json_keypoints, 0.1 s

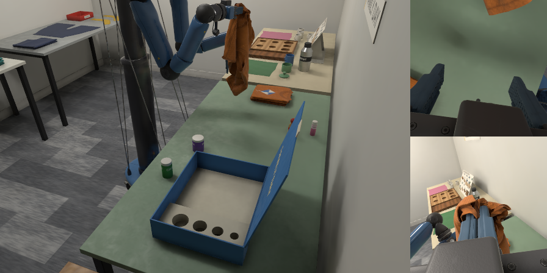R 476 -23 590, 38 92 -9, 92 -38 0, 6. L 415 211 207, 23 -63 -74, -94 -33 0, 94. Base. Camera 855 -1454 881, -30 78 -55, 94 35 -1
{"right": {"points": [429.5, -132.9, 600.2, 463.7, -17.6, 589.5, 487.3, -27.5, 589.6]}, "left": {"points": [388.3, 286.6, 296.5, 361.7, 192.1, 207.0, 469.2, 230.1, 207.5]}, "base": [0.0, 0.0, 0.000]}

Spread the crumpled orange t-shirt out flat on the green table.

{"right": {"points": [429.4, -132.8, 600.2, 466.2, -18.6, 589.7, 484.7, -26.3, 589.7]}}
